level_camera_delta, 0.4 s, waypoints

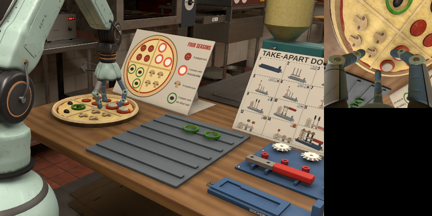R -179 439 1312, -1 100 1, 57 -1 82, 67, tips 0 -42 146, 35 20 146, -36 21 147. Base. Camera 500, 1 33 94, 100 -3 0

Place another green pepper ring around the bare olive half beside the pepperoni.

R650500431499503499501t500500500m500500500 B500500500
